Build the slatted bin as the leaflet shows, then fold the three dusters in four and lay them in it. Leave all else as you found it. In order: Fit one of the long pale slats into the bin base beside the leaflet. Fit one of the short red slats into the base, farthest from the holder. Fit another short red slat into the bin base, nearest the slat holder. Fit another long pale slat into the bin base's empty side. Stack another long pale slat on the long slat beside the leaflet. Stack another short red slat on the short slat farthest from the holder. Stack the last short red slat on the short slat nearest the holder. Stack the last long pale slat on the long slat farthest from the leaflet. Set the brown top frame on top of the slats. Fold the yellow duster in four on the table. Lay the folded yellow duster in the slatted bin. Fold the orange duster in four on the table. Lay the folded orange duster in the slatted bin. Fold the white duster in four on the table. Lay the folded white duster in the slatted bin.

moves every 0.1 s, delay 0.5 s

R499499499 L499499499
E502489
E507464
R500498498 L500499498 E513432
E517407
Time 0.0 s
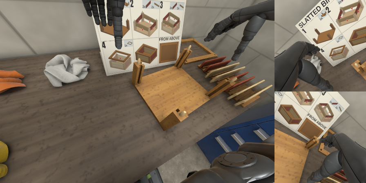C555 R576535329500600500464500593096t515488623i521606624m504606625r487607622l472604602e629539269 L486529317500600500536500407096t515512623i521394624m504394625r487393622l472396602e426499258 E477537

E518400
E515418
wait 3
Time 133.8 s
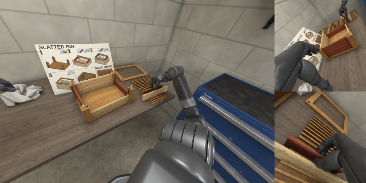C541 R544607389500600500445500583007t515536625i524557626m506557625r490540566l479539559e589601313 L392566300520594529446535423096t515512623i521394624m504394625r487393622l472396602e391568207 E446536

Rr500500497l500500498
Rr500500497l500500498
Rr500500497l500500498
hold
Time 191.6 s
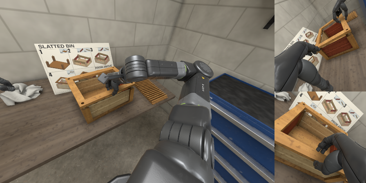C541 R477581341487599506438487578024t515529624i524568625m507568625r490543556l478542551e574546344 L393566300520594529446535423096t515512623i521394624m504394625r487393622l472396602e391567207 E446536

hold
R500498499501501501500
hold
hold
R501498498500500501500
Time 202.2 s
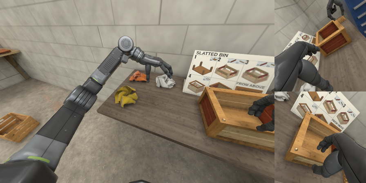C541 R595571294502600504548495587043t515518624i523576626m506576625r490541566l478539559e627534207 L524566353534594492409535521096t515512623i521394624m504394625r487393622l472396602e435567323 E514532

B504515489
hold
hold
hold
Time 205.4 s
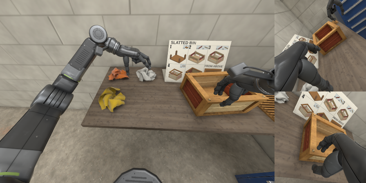C545 R581570312501600505530495595043t515518624i523576626m506576625r490541566l478539559e632533234 L499564357535594499406535503096t515512623i523394624m506394625r490460570l478462563e420566307 E503535

R493490501501497499500 L474507483497482504500t500487500i500510500m500512500
R494490501501497499500 L475507483496482505500t500494500i500501500m500502500
R494491500501497500500 L476507483496482505500t501483499i499507500m500507499r500499498l500499498
R494491500 L475507484496483505500t500498500i500502500m500504500r500499500l501500500
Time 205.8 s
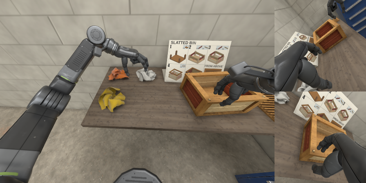C545 R580568312501600505529495596043t515518624i523576626m506576625r490541566l478539559e631532234 L495565354532595500406532494078t515500624i524409625m506406625r490460566l479461560e412568304 E503535

R494490501501497500500 L475507484496483505500t500491499i500507499m500507499r500500499l501500499
R494490501501497499500 L475507484496482506500t499505500i501499499m500500501r500500501l500500501
R494490501501497500500 L475507484496482506500i500498500m500499500
R494491501501497500500 L475507484497482505500
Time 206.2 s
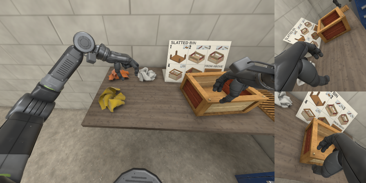C545 R578565313502600506525493597043t515518624i523576626m506576625r490541566l478539559e631530235 L486569348526597503408525469056t515488624i524418626m506416625r490460566l478461560e400569298 E503535

R494490501501497500500 L475507484497482505500e479492482
R494490500500497500500 L475507484496482505500
R494490500500497500500 L475506484496483506500
R494491501501497500500 L475507484496483505500
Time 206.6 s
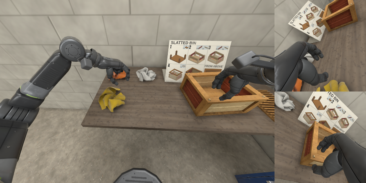C545 R576561314502600507521492598043t515518624i523576626m506576625r490541566l478539559e630528236 L476572342517598503417517446045t515482624i524423625m506422625r490460566l479461559e390568291 E503535

R494491501501497500500 L475508484496482506500
R494490501501497500500 L475508484496482506500
R495490500501497499500 L476507484496482506500
R495491500501497499500 L478506486497485505500
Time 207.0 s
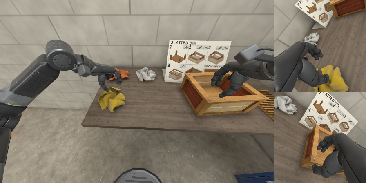C545 R573558314501600508517492598043t515518624i523576626m506576625r490541566l478539559e629526236 L465575336510599502432509427050t515485624i524420625m506421625r490460566l478461560e382566284 E503535

R496493500501498500500 L483504489498488503500
L489502493498492502500
hold
hold
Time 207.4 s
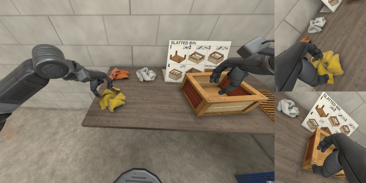C545 R571555315501600509513491599043t515518624i523576626m506576625r490541566l478539559e628523237 L455579330502600499452500412050t515485624i524420625m506421625r490460566l478461560e377564279 E503535

hold
L500499499
hold
hold
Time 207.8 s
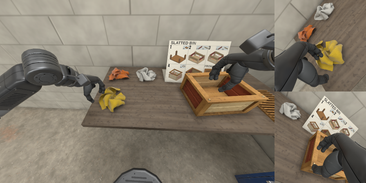C545 R570553316501599510510490599043t515518624i523576626m506576625r490541566l478539559e628523237 L449581327499600495466495406050t515485624i524420625m506421625r490460566l478461560e375563276 E503535

L501499499
R501499499
hold
hold
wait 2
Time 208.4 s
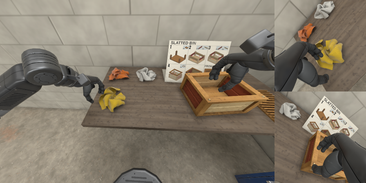C545 R570553316501599510510490599043t515518624i523576626m506576625r490541566l478539559e628523237 L449581326499600495466495406050t515485624i524420625m506421625r490460566l478461560e375563276 E503535

R500499499
R503499499
R507498499500501501500
R511498499500503502500
R515498499501504503500e504507490
R518499499501504504500e505509487
R520499498501505504500e506511485
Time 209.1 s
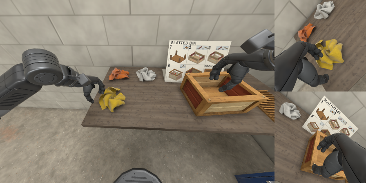C545 R570553316501599510510490599043t515518624i523576626m506576625r490541566l478539559e628523237 L450581326499600495466495406050t515485624i524420625m506421625r490460566l478461560e375563277 E503535

R522500498501505505500e507515485
R524501498501505506500e507518485
R525502499501505508500e507520484 L500499499
R525505499501505509500e506522485
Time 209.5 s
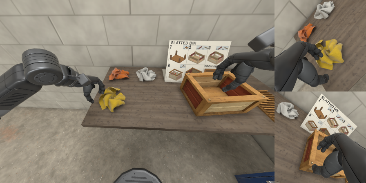C545 R575552316498599511515490598043t515518624i523576626m506576625r490541566l478539559e630526233 L450581326499600495466495406050t515485624i524420625m506421625r490460566l478461560e375563276 E503535

R524508499501505510500e506527487
R521510500501504511500e506532490
R517512502500502511500e505533495
R513514505501500512500e503536499
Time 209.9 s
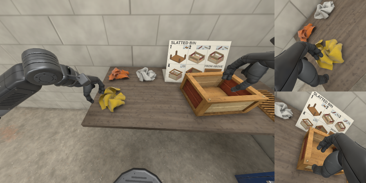C545 R584553315491599512522490597043t515518624i523576626m506576625r490541566l478539559e632533227 L450581327499600495466495406050t515485624i524420625m506421625r490460566l478461560e375563277 E503535

R507517507501499513500e501535501
R500518510501497513500e500538507 Le501501501
R493518513501495513500e498537514
R483516518502492513500e496539523
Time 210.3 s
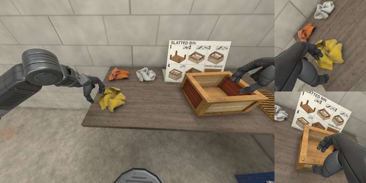C545 R592556316477596515529492595043t515518624i523576626m506576625r490541566l478539559e635545223 L450581326499600495466495406050t515485624i524420625m506421625r490460566l478461560e375563277 E503535

R474518521501490512500e494537529 Le499497499
R467514522501489510500e491531533
R459510523502487509500e488526539
R452506524502485508500e486521542
